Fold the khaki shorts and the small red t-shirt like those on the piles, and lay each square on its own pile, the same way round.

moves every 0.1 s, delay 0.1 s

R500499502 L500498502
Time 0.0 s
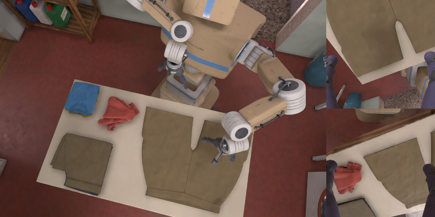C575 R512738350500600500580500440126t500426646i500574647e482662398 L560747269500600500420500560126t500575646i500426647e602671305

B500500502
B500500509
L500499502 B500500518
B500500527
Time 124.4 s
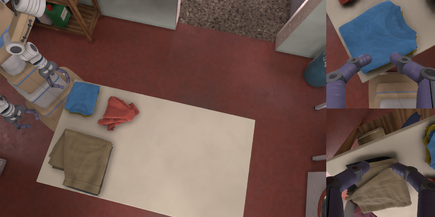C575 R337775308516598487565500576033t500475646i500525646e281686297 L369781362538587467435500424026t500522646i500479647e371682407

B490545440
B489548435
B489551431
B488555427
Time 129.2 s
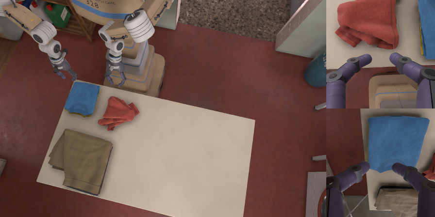C575 R376775367495598480597500476033t500475646i500525646e341686413 L438783362487586451403500525026t500522646i500479647e479683379

L498529498498504501500
L498530497498505501500
L498529496498505501500e507534491
L498529494498504501500e515542489
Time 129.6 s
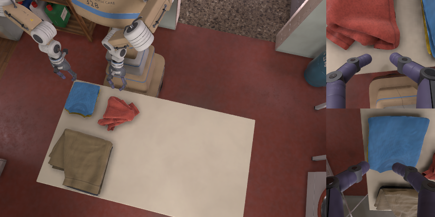C575 R376775367495598480597500476033t500475646i500525646e341686413 L436796360483585450405500531026t500522646i500479647e478693377

L497529493498504501500e516540491
L497528492e514536495
L497526491499502500500e511531498
L497521491e507523500
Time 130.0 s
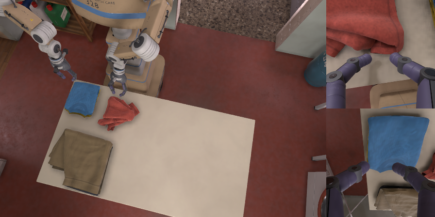C575 R376775367495598480597500476033t500475646i500525646e341686413 L435809357481584449406500535026t500522646i500479647e483710374

L497514492e506516500
L498507496
hold
hold
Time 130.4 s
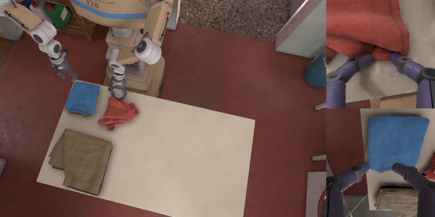C575 R376775367495598480597500476033t500475646i500525646e341686413 L434815353481584449407500536026t500522646i500479647e485718374

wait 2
L500499501
L500500501
L500500500
L500500500
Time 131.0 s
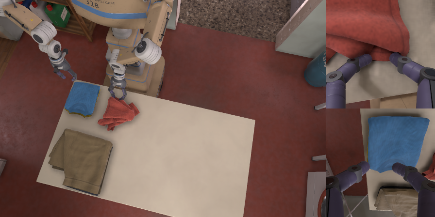C575 R376775367495598480597500476033t500475646i500525646e341686413 L433815353480584449407500536026t500522646i500479647e485718374

L500500500
L500500500
L500500500
hold
